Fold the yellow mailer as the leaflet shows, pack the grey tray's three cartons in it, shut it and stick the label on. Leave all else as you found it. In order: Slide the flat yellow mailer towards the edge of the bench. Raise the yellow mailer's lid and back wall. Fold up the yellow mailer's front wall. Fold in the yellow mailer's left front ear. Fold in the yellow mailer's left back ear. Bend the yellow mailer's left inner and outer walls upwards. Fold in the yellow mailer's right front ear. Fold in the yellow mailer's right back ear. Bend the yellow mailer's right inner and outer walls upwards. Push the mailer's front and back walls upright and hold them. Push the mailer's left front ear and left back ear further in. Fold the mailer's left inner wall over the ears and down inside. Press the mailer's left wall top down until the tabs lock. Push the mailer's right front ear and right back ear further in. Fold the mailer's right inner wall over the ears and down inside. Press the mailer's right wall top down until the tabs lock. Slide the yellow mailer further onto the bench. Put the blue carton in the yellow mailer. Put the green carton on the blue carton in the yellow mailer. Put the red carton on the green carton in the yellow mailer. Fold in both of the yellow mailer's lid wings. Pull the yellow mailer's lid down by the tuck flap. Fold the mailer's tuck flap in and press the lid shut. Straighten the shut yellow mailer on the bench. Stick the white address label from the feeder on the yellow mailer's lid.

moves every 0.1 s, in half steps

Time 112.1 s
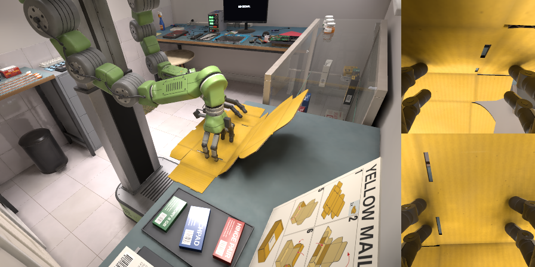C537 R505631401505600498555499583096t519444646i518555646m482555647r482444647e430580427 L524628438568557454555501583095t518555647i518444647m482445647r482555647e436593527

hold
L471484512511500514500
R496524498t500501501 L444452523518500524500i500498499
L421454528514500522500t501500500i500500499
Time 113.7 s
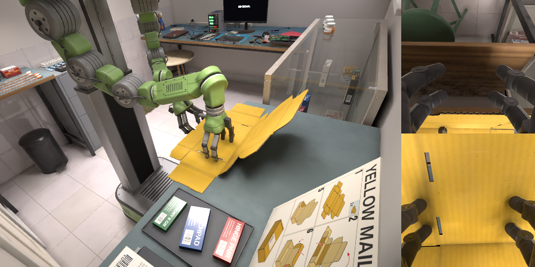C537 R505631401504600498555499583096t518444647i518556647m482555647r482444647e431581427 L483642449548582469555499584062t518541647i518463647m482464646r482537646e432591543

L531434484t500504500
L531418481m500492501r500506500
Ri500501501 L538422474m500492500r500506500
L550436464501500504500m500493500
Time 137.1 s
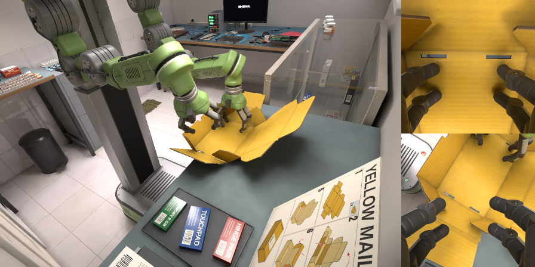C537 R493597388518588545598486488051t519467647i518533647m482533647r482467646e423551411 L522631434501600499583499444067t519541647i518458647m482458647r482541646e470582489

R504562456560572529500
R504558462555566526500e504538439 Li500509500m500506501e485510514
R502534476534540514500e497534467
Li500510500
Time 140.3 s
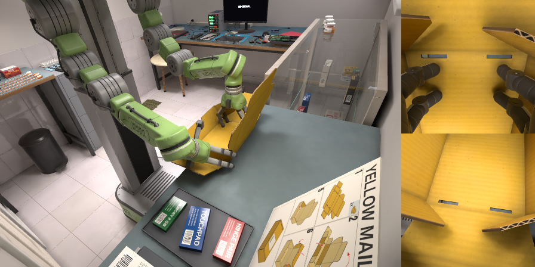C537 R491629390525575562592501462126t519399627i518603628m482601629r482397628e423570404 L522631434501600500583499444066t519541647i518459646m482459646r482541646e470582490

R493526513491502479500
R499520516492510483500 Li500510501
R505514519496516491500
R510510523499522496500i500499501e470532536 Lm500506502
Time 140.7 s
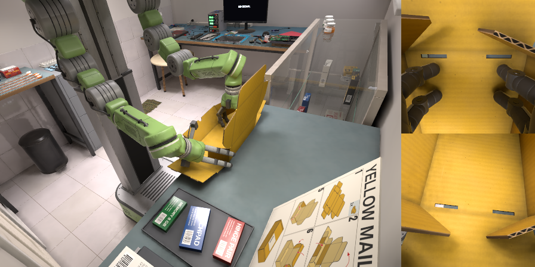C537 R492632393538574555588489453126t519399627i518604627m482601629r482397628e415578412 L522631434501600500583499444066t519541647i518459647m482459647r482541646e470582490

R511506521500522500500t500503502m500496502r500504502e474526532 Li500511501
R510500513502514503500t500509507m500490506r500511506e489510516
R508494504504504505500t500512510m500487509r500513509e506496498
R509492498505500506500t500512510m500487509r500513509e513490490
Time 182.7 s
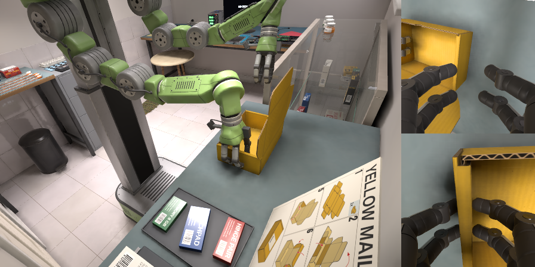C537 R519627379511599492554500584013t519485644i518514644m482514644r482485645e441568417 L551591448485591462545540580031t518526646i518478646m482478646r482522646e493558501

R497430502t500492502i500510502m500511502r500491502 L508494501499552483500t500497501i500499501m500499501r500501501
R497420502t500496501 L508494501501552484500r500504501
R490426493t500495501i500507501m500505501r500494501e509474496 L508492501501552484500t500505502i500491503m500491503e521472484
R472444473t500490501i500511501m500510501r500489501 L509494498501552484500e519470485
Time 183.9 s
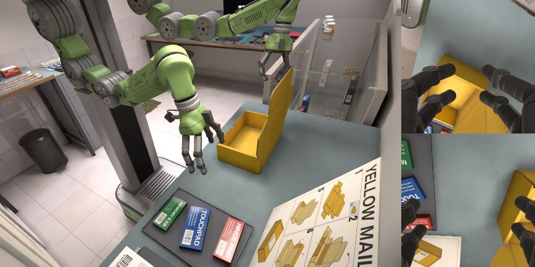C537 R493604364523597490542499591117t519433647i518566647m482566647r482434647e422573414 L559589448484597483598513483030t518523647i518477647m482477647r482523646e503548492

R427500473497482490500t500496500 L507496500499552486500
R428500475496482488500 L509496498499552483500
R429502473494484489500r500499500 L507496500499544486500
R432504467497484492500 L501496502500524493500
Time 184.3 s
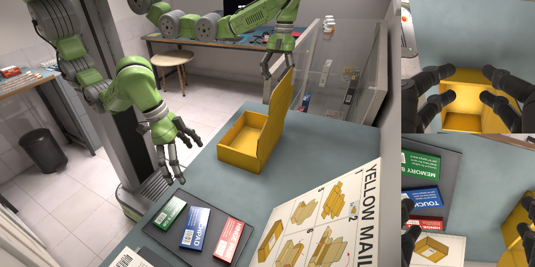C537 R478604358532594490529500596126t519429647i518570647m482571647r482430646e410579415 L562588447489599487586503449030t518523647i518477647m482477647r482523646e503549490

R438508459500486500500 L498498504500508497500
R448512449503494513500 L497498502
R458516442505498524500
R465516438506500528500
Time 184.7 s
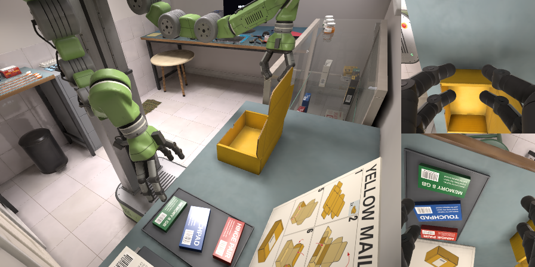C537 R467607347526596494523499597126t519429647i518570647m482571647r482430646e408576408 L562588447490599488584502446030t518523647i518477647m482477647r482523646e503549490

R473514448504500525500
R482506473
hold
R498496504
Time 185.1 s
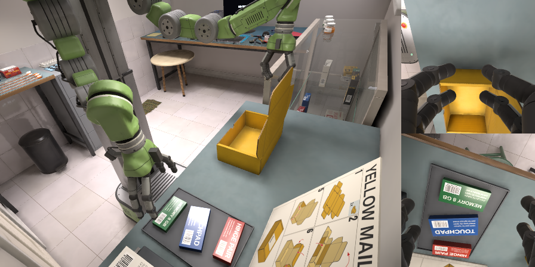C537 R463610340515599497523500597126t519429647i518570647m482571647r482430646e411573403 L562588447490599488584502446030t518523647i518477647m482477647r482523646e503550490

hold
hold
hold
R498498501
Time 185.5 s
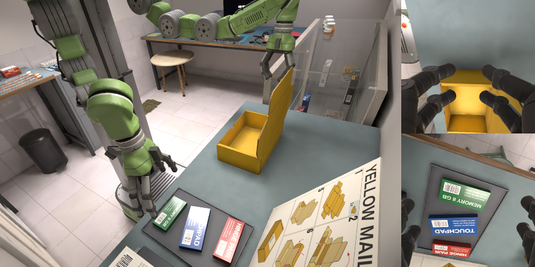C537 R463609340515599496523500597126t519429647i518570647m482571647r482430646e411573403 L562588447490599488584502446030t518523647i518477647m482477647r482523646e503550490

R497498502
hold
hold
hold
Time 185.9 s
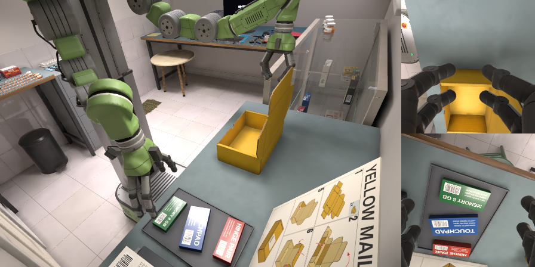C537 R463609340515599496523500597126t519429647i518570647m482571647r482430646e411573403 L562588447490599488584502446030t518523647i518477647m482477647r482523646e503550490

hold
B505500500
B515500500
B527500500
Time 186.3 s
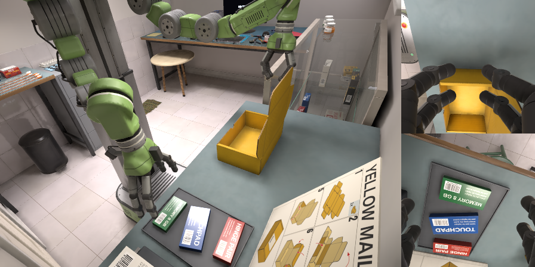C537 R464609340516599496523500597126t519429647i518570647m482571647r482430646e413573401 L563587446490599488584502446030t518523647i518477647m482477647r482523646e505550489

B535500500
B537500501
B532500501
B522500500
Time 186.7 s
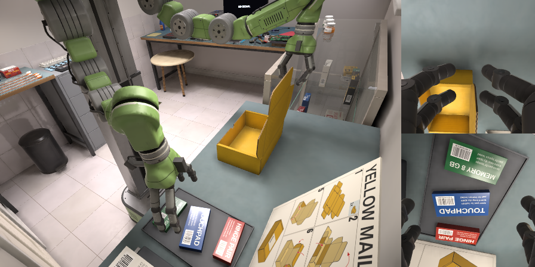C537 R479610330515599497523500597126t519429647i518570647m482571647r482430646e426573393 L578589437489599488584503446030t518523647i518477647m482477647r482523646e518549481

hold
hold
hold
hold
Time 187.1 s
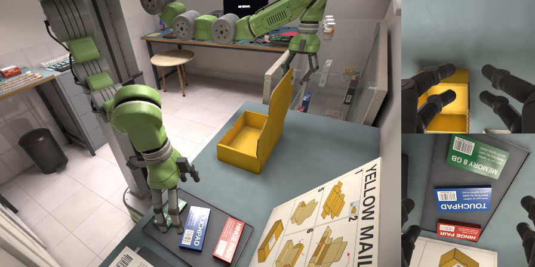C537 R478609331516599496523500597126t519429647i518570647m482571647r482430646e427573393 L577587437490599488584501446030t518523647i518477647m482477647r482523646e519550480

hold
hold
hold
hold
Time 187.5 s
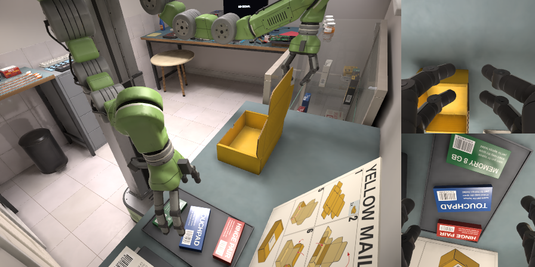C537 R480610330515599496523500597126t519429647i518570647m482571647r482430646e427573392 L579589436490599488584502446030t518523647i518477647m482477647r482523646e519549480

hold
hold
R498502501t500501500r500501500
R516532491502500506500t500502501i500497501m500498501r500503501 L498500501
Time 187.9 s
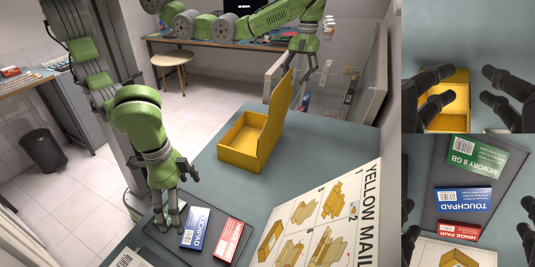C537 R479609330516599496523500597125t519429647i518570647m482571647r482430646e427573392 L578588437490599488584502446030t518523647i518477647m482477647r482523646e519550480

R529564483503498513500t500506501i500491502m500492502r500509502 L500500500
R529574483503498513500t500501500i500499500m500499500r500502500
R520568487501500512500t500503500i500495501m500495501r500506501
R511558494502500509500t500498499i500503499m500502499r500496499
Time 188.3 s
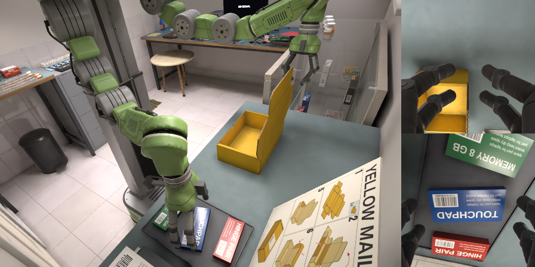C537 R484624326506600499522500597118t519432647i518566648m482567648r482435647e433573388 L578588436490599488584502446030t518523647i518477647m482477647r482523646e519549480

R503546500500500507500m500502499
R498526504
Ri500502499
R498500501
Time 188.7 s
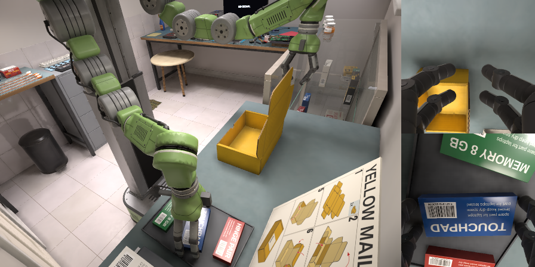C537 R485630326503600499522500597120t519431647i518568647m482568647r482432647e435574387 L578588437490599488584502446030t518523647i518477647m482477647r482523646e519549480

Rt500504500i500499500m500499500r500502500
Rt500510500i500493500m500493500r500508500
Rt500512500i500489500m500489500r500511500
Ri500490500m500490500r500509500
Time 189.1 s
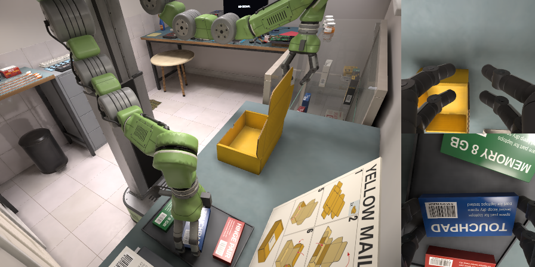C537 R485631326503600499522500597108t519439646i518563646m482563647r482438647e435574387 L578588437490599488584502446030t518523647i518477647m482477647r482523646e519549480

Rt500499501i500498501m500499501r500501501
Rt500502502i500492503m500493503r500507503
Rt500507502i500487503m500488503r500513503
Rr500513502
hold
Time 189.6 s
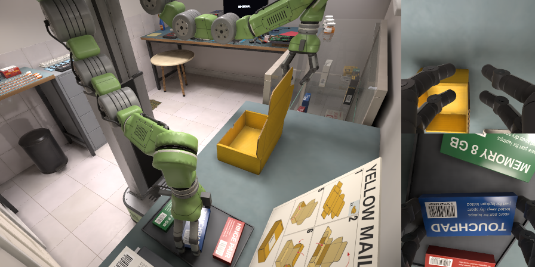C537 R485630326503600499522500597107t519439648i518562648m482562648r482439648e435574387 L578588437490599488584502446030t518523647i518477647m482477647r482523646e519549480

hold
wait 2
R498490504500500497500
R498452504497500490500
R499410508495502481500
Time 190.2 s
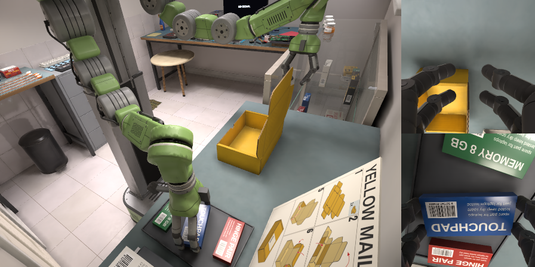C537 R485624326508600498523500597107t519439648i518562648m482562648r482439648e433574388 L578588436490599488584502446030t518523647i518477647m482477647r482523646e519549480

R510400533494508479500
R522414561495514484500
R537442585497518490500
R547464598500522493500
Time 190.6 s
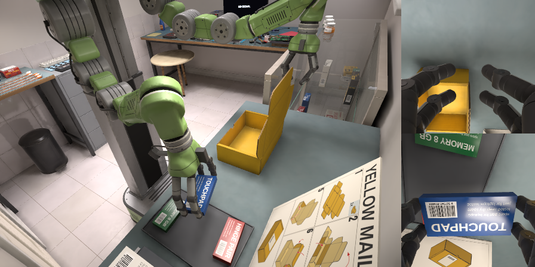C537 R491609339518598493533501594107t519439648i518562648m482562648r482439648e430574397 L578588437490599488584502446030t518523647i518477647m482477647r482523646e519549480

R551478607499526496500
R551480607499526496500
R550480605499524496500
R552482604501522494500e514502545
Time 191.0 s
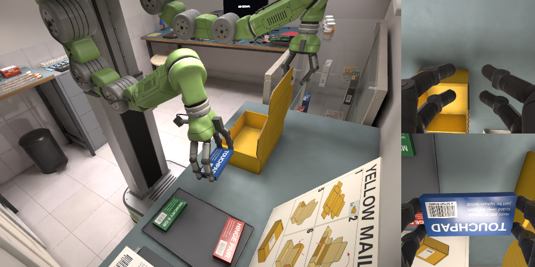C537 R502605361520597487550501586107t519439648i518562648m482562648r482439648e431575409 L578588437490599488584502446030t518523647i518477647m482477647r482523646e519549480

R557488600500514497500e524498537
R563494595503506500500e535492529
R569496593
R568502592502498503500
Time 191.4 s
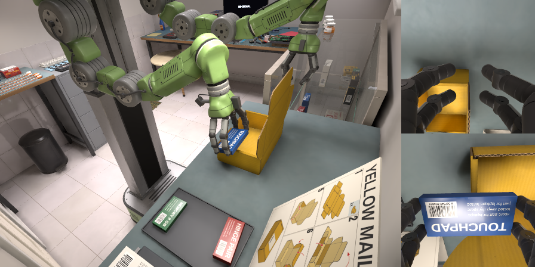C537 R516604382519597487554500584107t519439648i518562648m482562648r482439648e437573416 L578588437490599488584502446030t518523647i518477647m482477647r482523646e519549480

R568502592502498503500
R566504590504500502500
R566520583505500504500
R559536571506500508500
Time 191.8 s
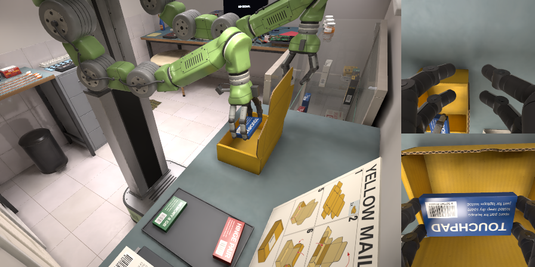C537 R530608400515598490554501584107t519439648i518562648m482562648r482439648e447569422 L578588437490599488584502446030t518523647i518477647m482477647r482523646e519549480

R536526543
R512510516
hold
R493496498502498499500
